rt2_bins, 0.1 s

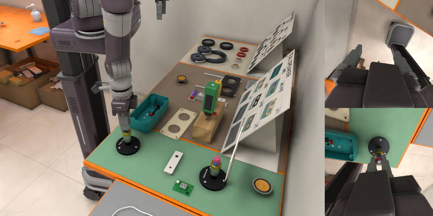R 215 -377 911, 1 -1 -100, 11 -99 1, 19. L 182 399 1052, 0 0 -100, 0 -100 0, 94. Base. Camera 461 -959 1462, -15 77 -61, 98 20 0

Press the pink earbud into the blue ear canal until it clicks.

0 128 128 126 128 128 128 254 128 128 128 128 128 128 0 128 128 128
